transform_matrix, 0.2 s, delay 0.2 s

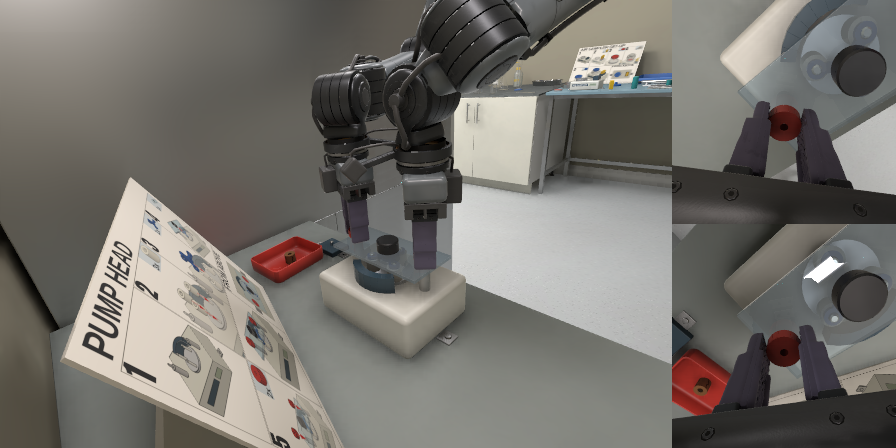R 616 -64 947, 0 0 -100, 46 89 0, 29. L 616 72 949, 0 0 -100, -76 -65 0, 27. Base. Camera 963 338 1199, -55 -73 -41, -76 64 -12
right matrix: -0.885 0.465 -0.004 0.616 0.465 0.885 0.004 -0.064 0.006 0.001 -1.000 0.947; gripper: 0.029
left matrix: 0.647 -0.762 0.001 0.616 -0.762 -0.647 -0.003 0.072 0.003 0.001 -1.000 0.949; gripper: 0.027
base: 0.000 0.000 0.000

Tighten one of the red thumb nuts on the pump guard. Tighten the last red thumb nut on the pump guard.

right matrix: -0.781 0.624 -0.004 0.616 0.624 0.781 0.004 -0.065 0.006 0.001 -1.000 0.947; gripper: 0.041
left matrix: 0.485 -0.874 -0.001 0.617 -0.874 -0.485 -0.003 0.072 0.002 0.002 -1.000 0.948; gripper: 0.042
